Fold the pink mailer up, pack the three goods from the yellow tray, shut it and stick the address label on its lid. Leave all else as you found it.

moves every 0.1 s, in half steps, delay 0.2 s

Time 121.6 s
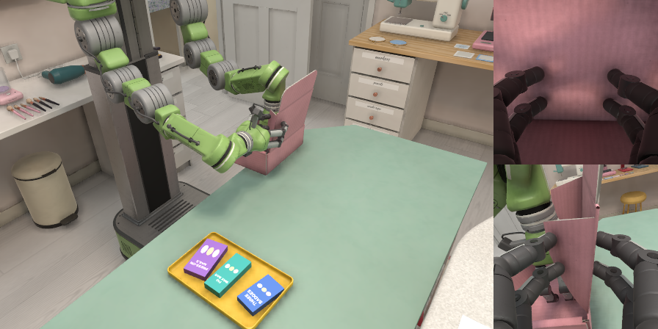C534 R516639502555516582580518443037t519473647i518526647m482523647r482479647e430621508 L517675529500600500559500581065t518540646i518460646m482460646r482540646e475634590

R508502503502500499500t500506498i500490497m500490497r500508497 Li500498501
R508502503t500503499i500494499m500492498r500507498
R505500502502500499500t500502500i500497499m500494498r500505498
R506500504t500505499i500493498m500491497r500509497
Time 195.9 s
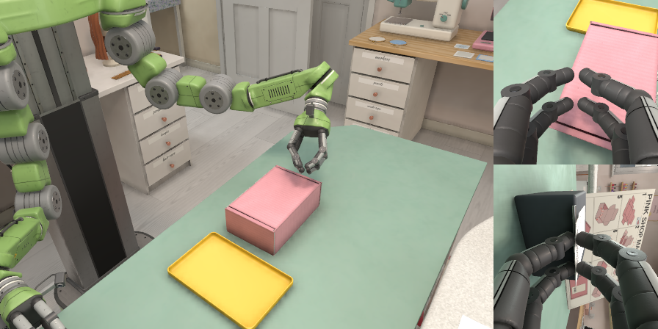C534 R415660345577517439513402489000t519493647i518508647m482507647r482492647e353669456 L534643457477562425406505533004t518510646i518490646m482490646r482510647e475622524

R475440521i500487494
R479430517
R489428514r500511495
R525432519501506502500m500490495
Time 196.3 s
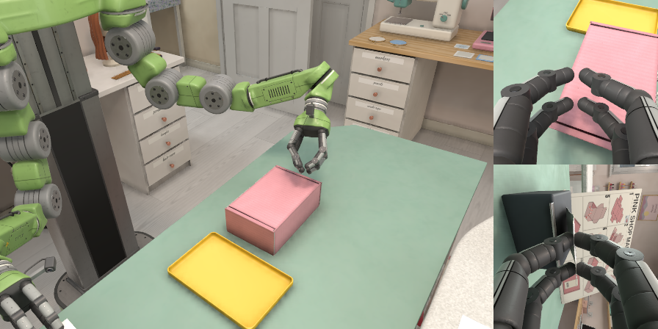C534 R411650348577517438513402489000t518492646i518505646m482506646r482493646e353669457 L534643457478562425406505533004t518510646i518490646m482490646r482510647e475622524

R563440529501512502500
R588444548499514503500
R595448565499514503500
R592452577501512502500 L496498502
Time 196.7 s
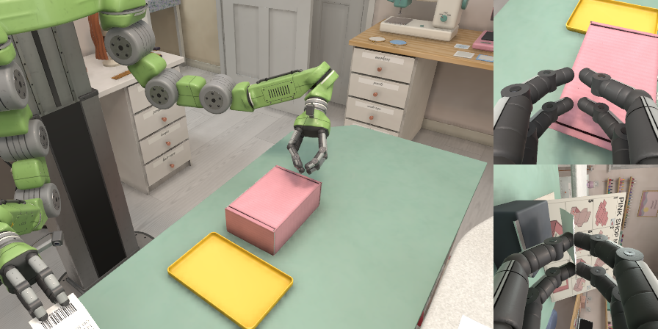C534 R419637352573519435514402488000t518493646i518504646m482505646r482494646e354667456 L534643457477562425406505533004t518510646i518490646m482490646r482510647e475622524

R588462584501510502500
R584468588501508502500
R580476594e523498497
R576482599503502501500e527498500
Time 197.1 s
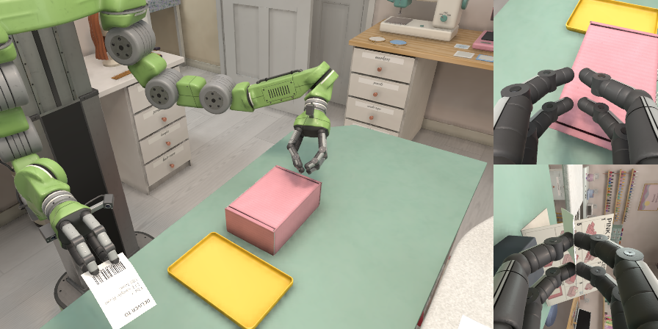C534 R438629368567520429515402486000t518493646i518504646m482505646r482494646e356666457 L534643457478562425406505533004t518510646i518490646m482490646r482510647e475622524

R575488601503502501500e532496502
R572494605e534494506
R568502607502498504500e536496509
R567508608e536496514
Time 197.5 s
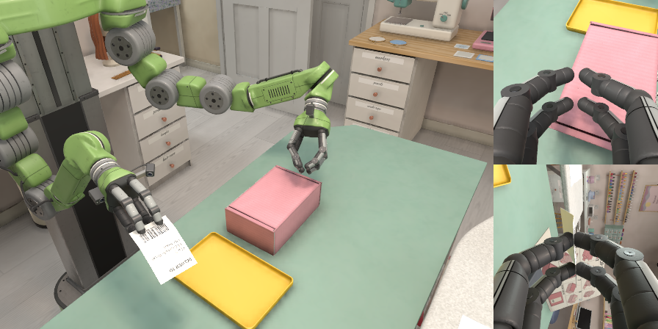C534 R453625388565522427515402484000t518493646i518504646m482505646r482494646e361665458 L534643457478562425406505533004t518510646i518490646m482490646r482510647e475622524

R565512609503496501500e536494518
R562518608503494501500e532496520
R559522607503494501500e531496522
R560528604503492501500e530496525
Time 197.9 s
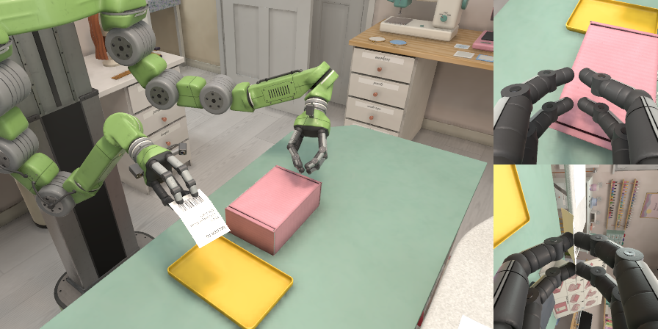C534 R467628411565524428517403484000t518493646i518504646m482505646r482494646e368664460 L534643457477562425406505533004t518510646i518490646m482490646r482510647e475622524

R562532603503490501500e530496525
R565534600502488499500e530496525
R568534596502486499500e532494524
R570532583502484499500e535494521 Le502498499
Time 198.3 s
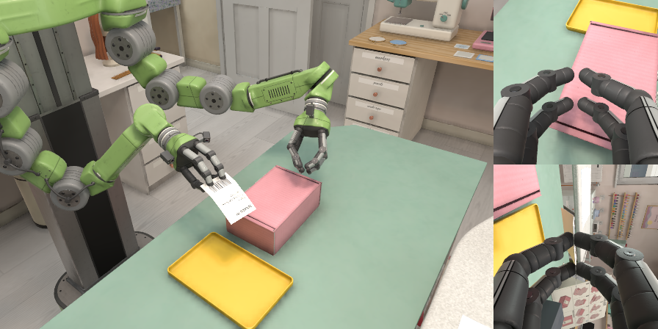C534 R478633430568525431518403483000t518493646i518504646m482505646r482494646e375663465 L534644457477562425406505533004t518510646i518490646m482490646r482510647e475623524

R570526570502484499500
R563520551499486498500
R553510534499488498500
R529504517
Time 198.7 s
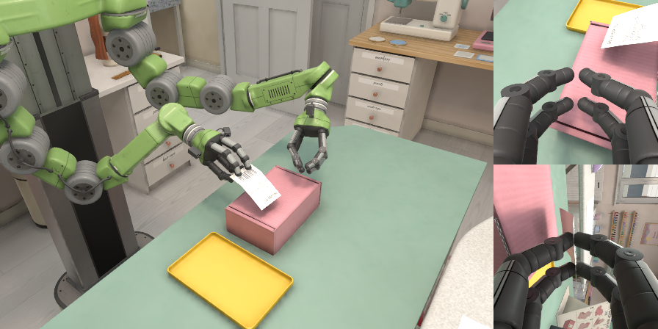C534 R493639448574525438519403484000t518493646i518504646m482505646r482494646e382662470 L534643457478562425406505533004t518510646i518490646m482490646r482510647e475623524

R510500506
hold
R496498497502498499500
hold
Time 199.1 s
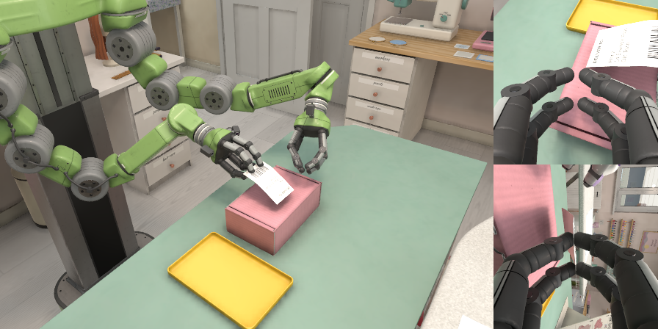C534 R501641453577524441519403486000t518493646i518504646m482505646r482494646e386661472 L534643457477562425406505533004t518510646i518490646m482490646r482510647e475623524

Rt500510495i500489495
hold
hold
hold
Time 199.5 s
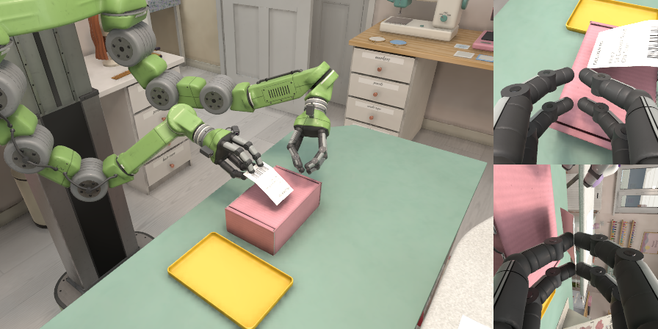C534 R501641453578524442519403485000t518493646i518504646m482505646r482494646e386661471 L534643457477562425406505533004t518510646i518490646m482490646r482510647e475622524

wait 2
R505506493504500507500 L486500485500506500500
R512518488508500512500 L474502470500512500500
R513526485512500516500 L466504459500516500500
R509528487512500516500 L465504457499516498500
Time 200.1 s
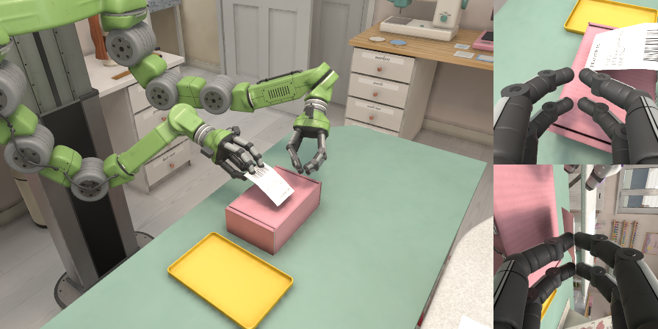C534 R502642452577527442522404484000t518493646i518505646m482505646r482494646e386660471 L532644455475562425406505535004t518510646i518490646m482490646r482510647e475622523

R502526495512500514500 L465504457499518498500
R495524503510500511500 L466504459500518500500
R493514504505500506500 L467510461500516500500
L469520464500514500500
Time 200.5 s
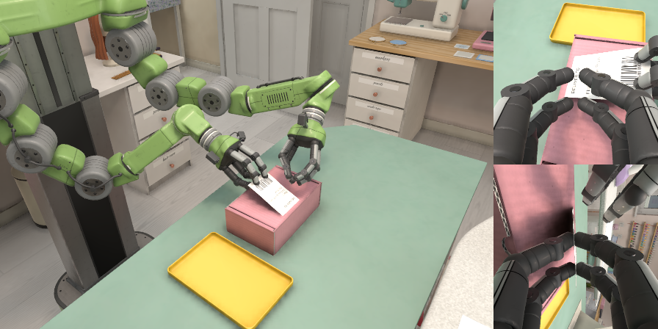C534 R504648450574539445531408477000t518493646i518505646m482505646r482494646e390658470 L527645448468562428411506544004t518510646i518490646m482490646r482510647e475621518

R497500499 L475530472500510500500
L485534483500506500500
L491532491500504500500
L495524498
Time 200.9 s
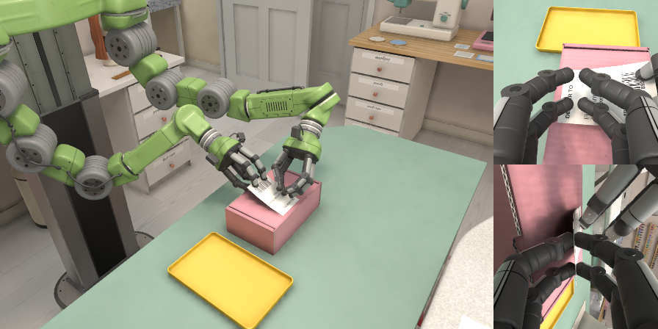C534 R503650450573542446534409475000t518493646i518505646m482505646r482494646e390658470 L521650440460562432416505554004t518510646i518490646m482490646r482510647e475621514

L496516500
hold
hold
Rt500507497i500491496m500493497r500509496
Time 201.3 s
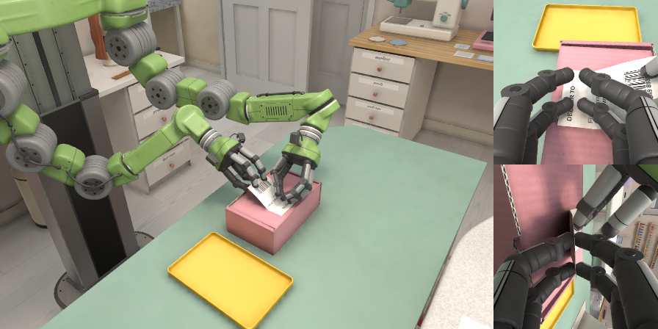C534 R503650450573542446534409475000t518493646i518505646m482505646r482493646e390658470 L520652439460561432417506555004t518510646i518490646m482490646r482510646e475622513

Rt500502499i500497499m500498499r500503499
R498498501t500499500i500501500m500501500r500499500
Rt500499500i500501500m500501500r500499500
Rt500498500i500502500m500502500r500498500
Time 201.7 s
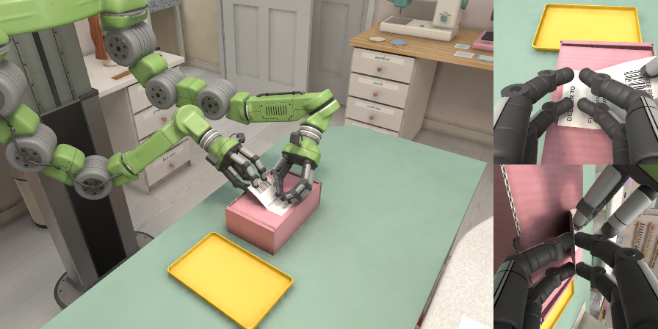C534 R503650450573542446534409475000t518492646i518505647m482506646r482493646e390658470 L520652439460561432417506555004t518510646i518490646m482490646r482510646e475622513

Rt500498500i500503500m500503500r500498500
Rt500494500i500508500m500506500r500494500 Lm500500501
Rt500492500i500509500m500507501r500492500 Lr500501502
Rt500492500m500506501r500492500 Lm500499501
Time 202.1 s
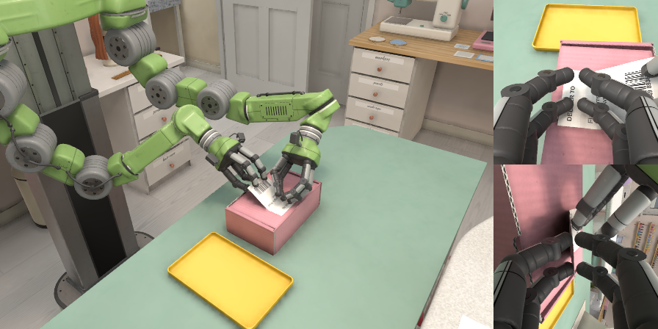C534 R503650450573542446534409475002t518490646i518508647m482508646r482490646e390658470 L520652439460561432417506555004t518510646i518490646m482490646r482510646e475622513

Rr500493500
R499498498t500497500m500502500
R503492496i500498500m500499500r500499500
R504486496501500502500t500505499i500493498m500493498r500508498
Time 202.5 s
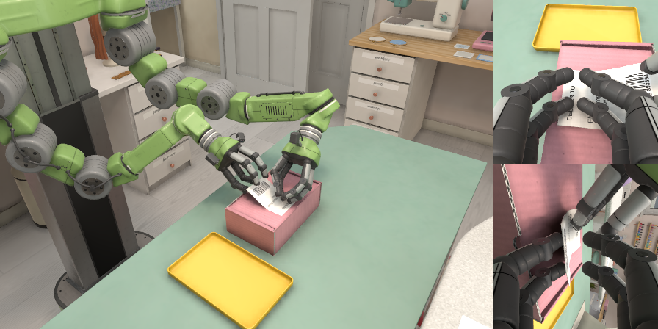C534 R503650451573542446534409475019t518481647i518516647m482515647r482481646e390658470 L520652439460561432417506555004t518510646i518490646m482490647r482510646e475622513

R503490496507500510500t500510497i500487495m500487495r500515496
R501498497516500519500t500513495i500483492m500483492r500519493 Lr500502501
R498500501519500524500t500508497i500491496m500491496r500512495
R496500502520500526500t500503499i500498500m500498500r500505498 L496516500
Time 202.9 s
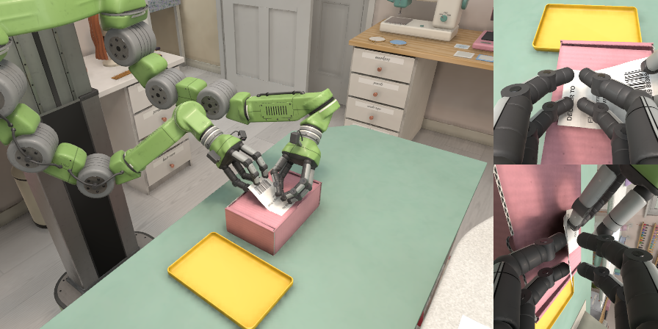C534 R504649450571547447538412472005t518486645i518507644m482506643r482488645e392657470 L520652439460561432417506555004t518510646i518490646m482490647r482510647e475622513

R495502503520500526500t500500501i500502502m500500501r500502500
R496502502521500525500t500499501i500503502m500502502r500499501
R496500502518500522500t500498501i500504502m500503502r500498501
R496500502515500522500i500505502m500504502r500498501
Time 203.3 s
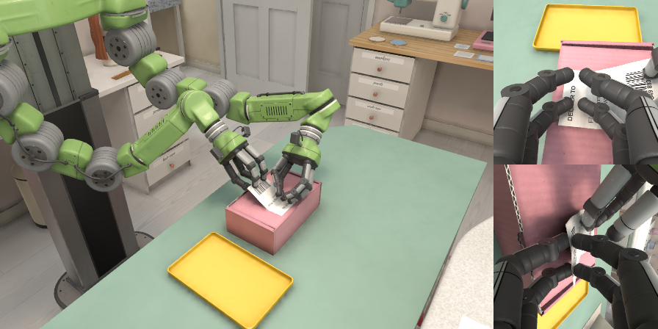C534 R503650450561565454552424461000t518488645i518504643m482504643r482490645e399651470 L520652439460561432417506555004t518510646i518490646m482490647r482510646e475622513

R495502503514500520500t500498501i500505502m500504502r500497501 Lm500498500r500501502
R494500501516500519500
R493502504516500519500m500503501r500498500
R495500503513500518500t500499500i500502501r500498500 Lm500501500
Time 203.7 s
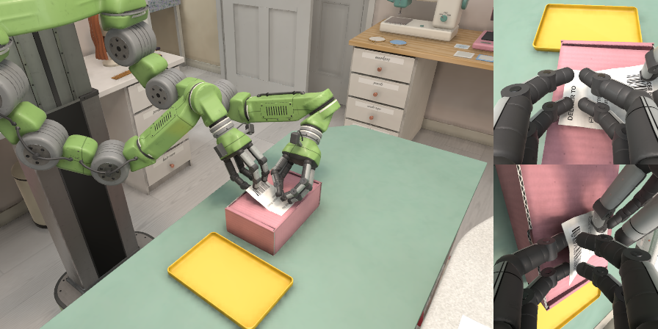C534 R503651451551577462562437454007t518486646i518509645m482508646r482488646e406645468 L520652439460561432417506555004t518510646i518490646m482490647r482511647e475622513

R495500503508500512500i500505501m500506501r500497500 Lm500501500r500500501
Rt500499500i500506501m500506500r500495500
Rt500499500m500505500r500494500
R496498500501500502500r500494500 Lr500500501
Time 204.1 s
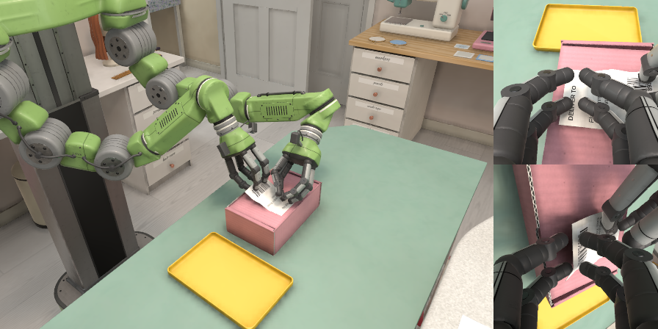C534 R502652451543584468568446450012t518485647i518513646m482512647r482488646e410640467 L520652439460561432417506555004t518510646i518490646m482490647r482511647e475621513

R491500504505502506500r500494500
R486500507511502513500r500494501
R485498510512502516500 Lr500499501
R486498507512500514500r500499500
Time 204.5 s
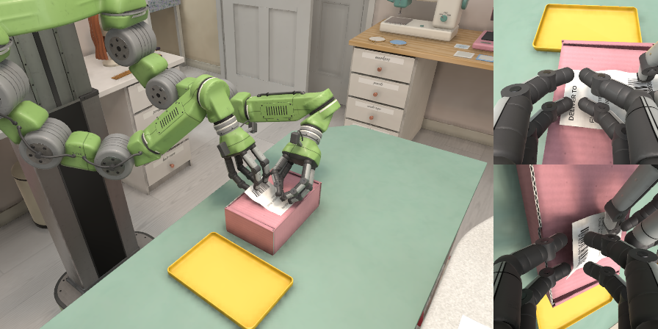C534 R502652452541586469569448449016t518484647i518516647m482516646r482486646e410639466 L520652439459561432417506555004t518510646i518490646m482490647r482511647e475621513

R493502504507500510500r500502500
Lr500501501
Rr500502500 Lm500501500
Lr500502501
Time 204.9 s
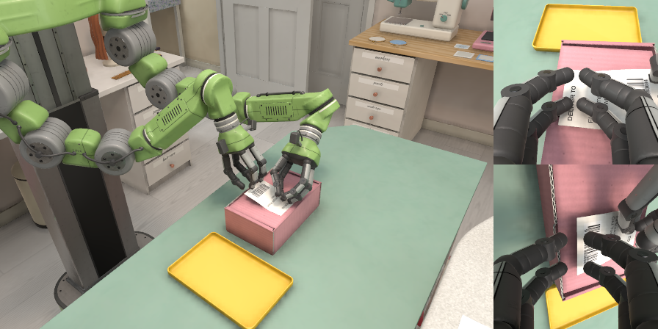C534 R499652454533591475573459445016t518484647i518516647m482516646r482483647e412635466 L520652439460561432417506555004t518510646i518490646m482490647r482509646e475622513

hold
hold
Lr500502502
R501502497
hold
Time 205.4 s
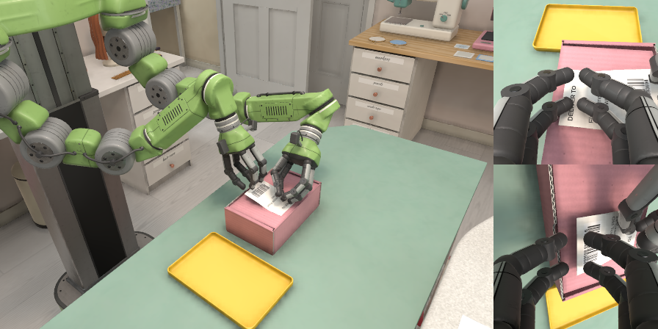C534 R499652454533591475573459445016t518484647i518516647m482516646r482484647e413635466 L520652439460561432417506555004t518510646i518490646m482490647r482509646e475622513

hold
hold
R497494499t500497500i500502500m500502500r500497500 L510492506
R497490499t500496500i500504500m500504500r500496500 L527468518r500503501
